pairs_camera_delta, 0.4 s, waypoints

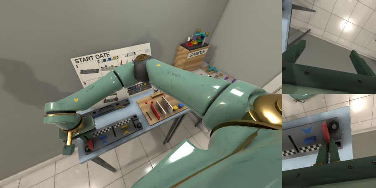R -236 196 463, 0 67 74, -90 33 -29, 5. L -498 161 232, 0 67 74, -81 43 -39, 110. Base. Camera 529, 0 -67 -74

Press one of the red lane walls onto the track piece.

R: position x=+1 y=+7 z=+7 rotation rx=+0.0 ry=-0.2 rz=-0.2 grip=-5 | L: position x=+0 y=+0 z=+0
